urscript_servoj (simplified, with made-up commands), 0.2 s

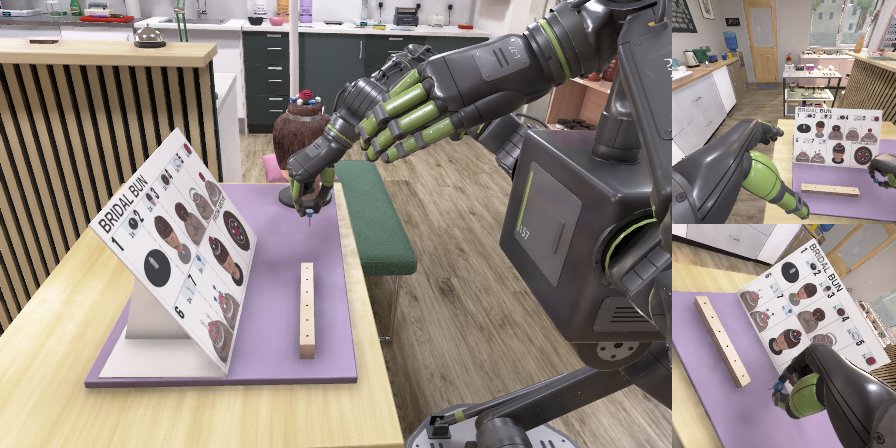R joints 124 50 -110 119 81 -62 44, 469 -157 894, 6 -12 -99, 90 45 0, 4, tips 15 33 124, 16 60 125, 7 45 63, -10 43 56, -22 42 51. L joints 120 52 -52 123 92 -103 105, 358 149 1140, 30 -53 -80, -92 -37 -10, 96, tips 15 12 123, 21 -106 124, 4 -106 125, -13 -107 122, -28 -104 102. Torso joints 229. Base. Camera 471 631 1285, -6 -88 -47, -100 5 3
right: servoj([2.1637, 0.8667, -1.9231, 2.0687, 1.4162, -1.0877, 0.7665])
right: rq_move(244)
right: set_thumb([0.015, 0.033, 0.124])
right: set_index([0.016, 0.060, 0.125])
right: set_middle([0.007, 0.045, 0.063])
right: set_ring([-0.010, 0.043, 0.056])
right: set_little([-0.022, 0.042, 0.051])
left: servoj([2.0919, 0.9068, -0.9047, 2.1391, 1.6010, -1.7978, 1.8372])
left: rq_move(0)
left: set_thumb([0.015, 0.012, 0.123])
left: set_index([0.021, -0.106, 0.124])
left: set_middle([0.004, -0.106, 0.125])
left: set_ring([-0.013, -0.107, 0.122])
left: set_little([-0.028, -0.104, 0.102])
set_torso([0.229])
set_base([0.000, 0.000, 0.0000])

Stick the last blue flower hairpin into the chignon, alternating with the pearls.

right: servoj([2.2521, 0.9518, -1.9133, 2.0526, 1.4970, -1.1841, 0.7031])
right: rq_move(255)
right: set_thumb([0.016, 0.044, 0.121])
right: set_index([0.018, 0.050, 0.122])
right: set_little([-0.021, 0.041, 0.051])
